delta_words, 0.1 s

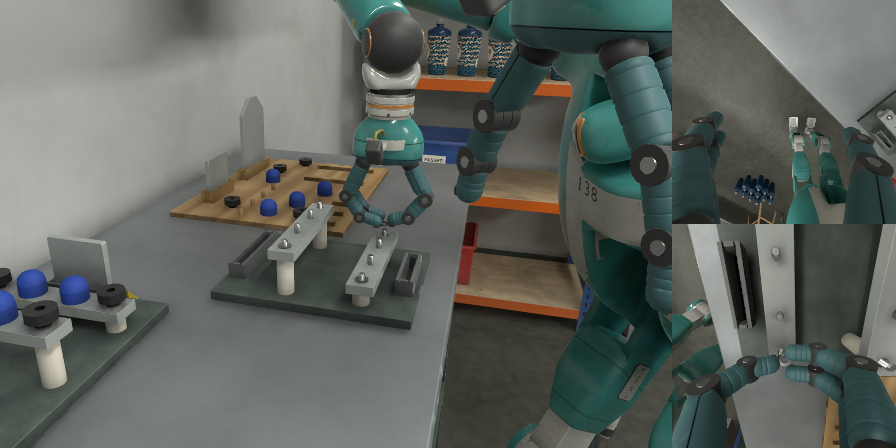R 69 273 698, 0 100 0, -97 0 26, 5, tips 0 -13 130, 12 9 131, -12 8 131. L 121 104 280, 0 100 0, -42 0 91, 126, tips 0 75 145, 12 -74 147, -12 -74 147. Base. Camera 1180, 1 36 93, 100 -2 0

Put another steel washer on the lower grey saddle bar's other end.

R right 2 down 3 near 1 close 5t500504498i500497498m500497498 B500500500
